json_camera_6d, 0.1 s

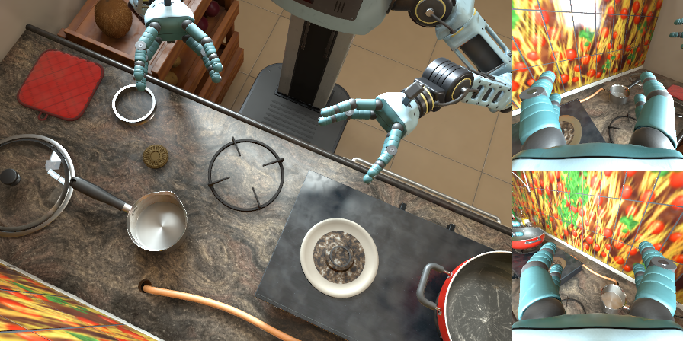R -129 -161 712, 20 95 -24, -97 15 -21, 112, tips 19 -64 131, 19 64 131, -19 64 131, -19 -64 131. L 162 -46 744, -83 53 -14, -55 -79 27, 112, tips 19 66 131, 19 -66 131, -19 -66 131, -19 66 131. Camera 1041, 4 -32 -94
{"right": {"position": [-0.129, -0.161, 0.712], "rotation": [0.161, -0.276, -0.948, -0.967, 0.149, -0.208], "gripper": 0.112, "thumb": [0.019, -0.064, 0.131], "index": [0.019, 0.064, 0.131], "middle": [-0.019, 0.064, 0.131], "ring": [-0.019, -0.064, 0.131]}, "left": {"position": [0.162, -0.046, 0.744], "rotation": [-0.033, -0.305, -0.952, -0.549, -0.790, 0.272], "gripper": 0.112, "thumb": [0.019, 0.066, 0.131], "index": [0.019, -0.066, 0.131], "middle": [-0.019, -0.066, 0.131], "ring": [-0.019, 0.066, 0.131]}}

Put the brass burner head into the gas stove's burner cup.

{"right": {"position": [-0.145, -0.153, 0.740], "rotation": [0.156, -0.249, -0.956, -0.970, 0.143, -0.196], "gripper": 0.090, "thumb": [0.019, -0.052, 0.131], "index": [0.019, 0.052, 0.131], "middle": [-0.019, 0.052, 0.131], "ring": [-0.019, -0.052, 0.131]}, "left": {"position": [0.162, -0.046, 0.744], "rotation": [-0.033, -0.306, -0.951, -0.549, -0.790, 0.273], "gripper": 0.112, "thumb": [0.019, 0.066, 0.131], "index": [0.019, -0.066, 0.131], "middle": [-0.019, -0.066, 0.131], "ring": [-0.019, 0.066, 0.131]}}
